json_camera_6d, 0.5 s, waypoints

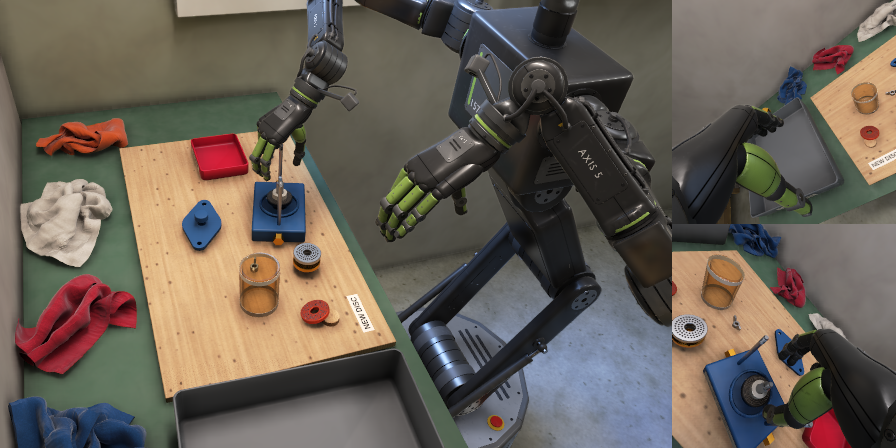R -111 -116 1266, -10 74 66, -78 35 -52, 63, tips 15 8 124, 24 86 126, 7 86 126, -10 40 66, -21 39 60. L 119 -13 857, -9 74 67, 94 -17 31, 96, tips 15 12 123, 21 -106 124, 4 -106 125, -13 -107 122, -28 -104 102. Base. Camera 926, 9 -74 -67
{"right": {"position": [-0.111, -0.116, 1.266], "rotation": [0.621, 0.566, -0.542, -0.777, 0.353, -0.521], "gripper": 0.063, "thumb": [0.015, 0.008, 0.124], "index": [0.024, 0.086, 0.126], "middle": [0.007, 0.086, 0.126], "ring": [-0.010, 0.040, 0.066], "little": [-0.021, 0.039, 0.060]}, "left": {"position": [0.119, -0.013, 0.857], "rotation": [-0.337, -0.656, 0.675, 0.937, -0.167, 0.306], "gripper": 0.096, "thumb": [0.015, 0.012, 0.123], "index": [0.021, -0.106, 0.124], "middle": [0.004, -0.106, 0.125], "ring": [-0.013, -0.107, 0.122], "little": [-0.028, -0.104, 0.102]}, "base": [0.000, 0.000, 0.000]}

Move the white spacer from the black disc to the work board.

{"right": {"position": [-0.111, -0.102, 1.279], "rotation": [0.616, 0.569, -0.545, -0.780, 0.347, -0.520], "gripper": 0.041, "thumb": [0.015, 0.018, 0.124], "index": [0.024, 0.075, 0.126], "middle": [0.007, 0.075, 0.126], "ring": [-0.010, 0.040, 0.065], "little": [-0.022, 0.039, 0.059]}, "left": {"position": [0.119, -0.013, 0.857], "rotation": [-0.338, -0.655, 0.676, 0.937, -0.166, 0.307], "gripper": 0.096, "thumb": [0.015, 0.012, 0.123], "index": [0.021, -0.106, 0.124], "middle": [0.004, -0.106, 0.125], "ring": [-0.013, -0.107, 0.122], "little": [-0.028, -0.104, 0.102]}, "base": [0.000, 0.000, 0.000]}
